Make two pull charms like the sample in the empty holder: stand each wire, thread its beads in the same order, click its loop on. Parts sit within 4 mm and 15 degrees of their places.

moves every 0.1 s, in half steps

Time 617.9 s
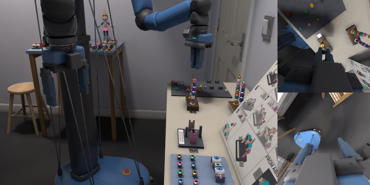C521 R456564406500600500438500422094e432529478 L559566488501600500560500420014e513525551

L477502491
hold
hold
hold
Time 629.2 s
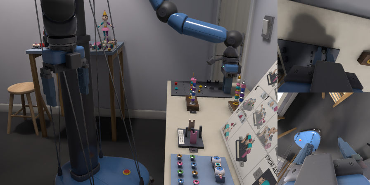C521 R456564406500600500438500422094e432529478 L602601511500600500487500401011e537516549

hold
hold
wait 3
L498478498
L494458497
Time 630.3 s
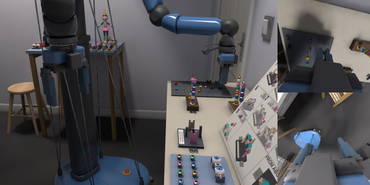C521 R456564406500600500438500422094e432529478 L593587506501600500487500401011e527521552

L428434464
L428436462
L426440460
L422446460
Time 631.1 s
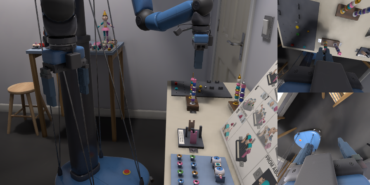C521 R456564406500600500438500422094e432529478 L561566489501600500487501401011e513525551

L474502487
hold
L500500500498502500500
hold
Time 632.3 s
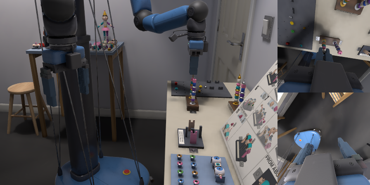C521 R456564406500600500438500422094e432529478 L557573488500600500486500401011e511526552

L500520500
hold
hold
hold
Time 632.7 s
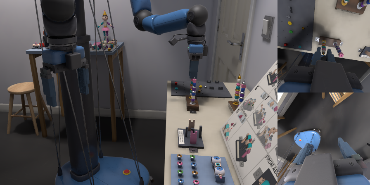C521 R456564406500600500438500422094e432529478 L557576487500600500486500401022e511526552

hold
L500476502
L503454506500502500492
L512454514500504500500
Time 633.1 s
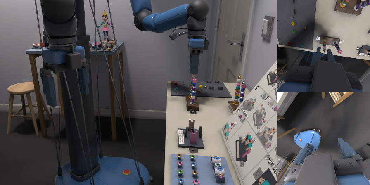C521 R456564406500600500438500422094e432529478 L558569488500600500485500401022e511526552

L522468529500508500500
L537494549500514500500
L548518568500520500500
L553538575500524500500
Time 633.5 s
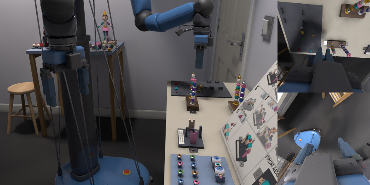C521 R456564406500600500438500421094e432529478 L567570500500600499474499404014e512527556

L555550575502524500500
L553560573502524500500
L552564571500524498500
L550564568500524498500
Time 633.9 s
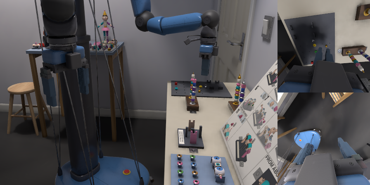C521 R456564406500600500438500422094e432529478 L577581515500600500458500409014e512528561

L545562562500522500500
L532556544502516500500
L517544524502508498500
L507524509
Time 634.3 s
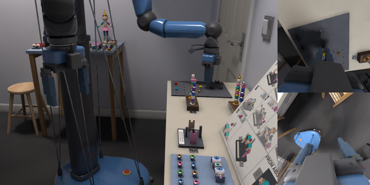C521 R456564406500600500438500422094e432529478 L584594525500600500447500415014e515527563

L502506502
hold
hold
L500512500500508500500
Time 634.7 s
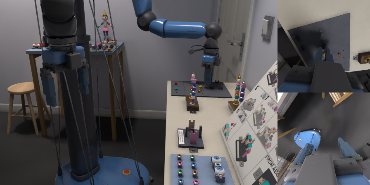C521 R456564406500600500438500422094e432529478 L584594525500600500447500415014e515527563

L500524500500516500486
L500516498
L500504498500504500500
hold
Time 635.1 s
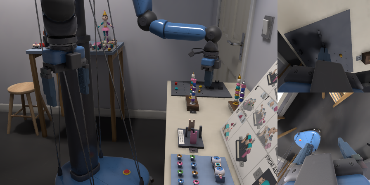C521 R456564406500600500438500421094e432529478 L585598525500600500441500419001e515527563

hold
hold
L500480500
L497460494500504500500
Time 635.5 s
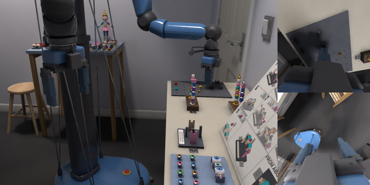C521 R456564406500600500438500422094e432529478 L585595524500600500441500420000e515527563

L485452476500514500500
L474450455500526500500
L467446440500536500500
L462444431500542502500
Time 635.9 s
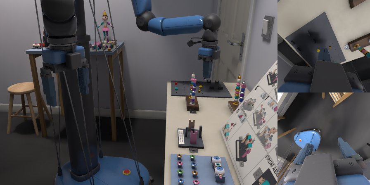C521 R456564406500600500438500422094e432529478 L579583514501600500424501434000e514527561

L459442425500544502500
L461442425498546500500
L460442427498546500500
L460442427500544500500
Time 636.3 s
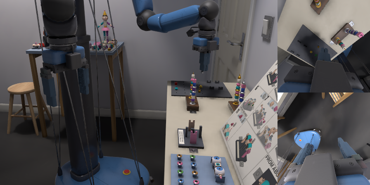C521 R456564406500600500438500422094e432529478 L571572499501600500408500460000e514526555

L457450423500544502500
L456460417500546502500
L454474416500546500500
L454486418500542500500
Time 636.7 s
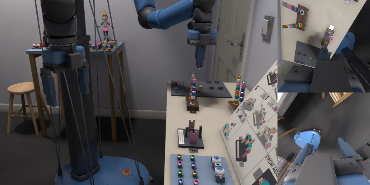C521 R456564406500600500438500422094e432529478 L561563481501600500400501494000e516523545

L462494433500534500500
L475498453498524500500
L487500478498512502500
hold
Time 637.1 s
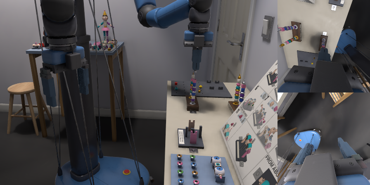C521 R456564406500600500438500422094e432529478 L555562470500600500401500513000e516520538

hold
hold
L500500500
hold
L500502500
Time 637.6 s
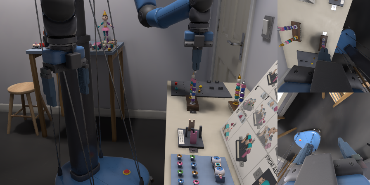C521 R456564406500600500438500422094e432529478 L555562470500600500401500513000e516520538

L500506500
L502510502
L502512502500500498500
L500512500
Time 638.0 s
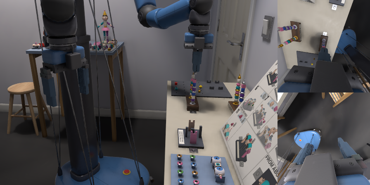C521 R456564406500600500438500422094e432529478 L555564471500600500401500513000e516520539

L498510500
L500510500
L500512500
L500510500
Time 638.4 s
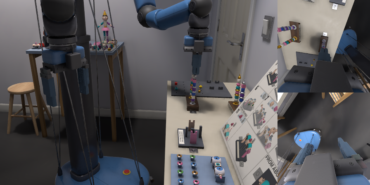C521 R456564406500600500438500422094e432529478 L555567470500600500401500513000e515521539

L500510500
L500510500
L500512500
L498514502
